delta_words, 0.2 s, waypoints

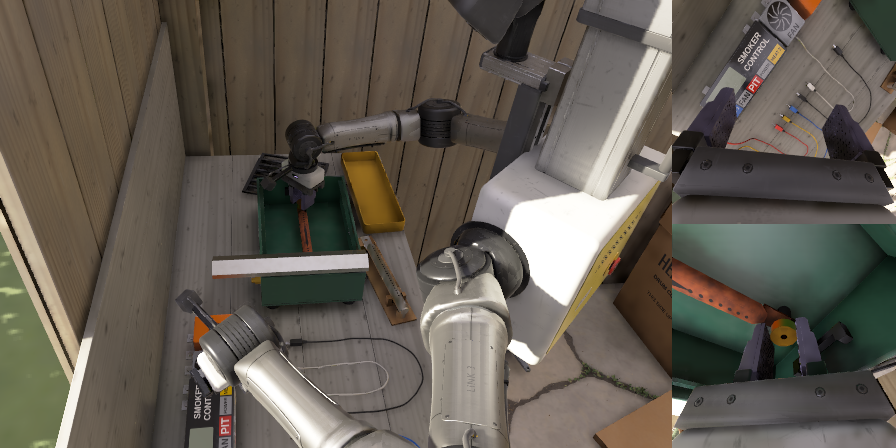R -28 879 1074, 0 100 0, -77 0 64, 27. L -104 716 481, -14 89 44, 80 -16 58, 94. Base. Camera 965, 4 66 75, 100 -6 0

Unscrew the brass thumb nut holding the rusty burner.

R right 0 ccw 28 close 26 L right 0
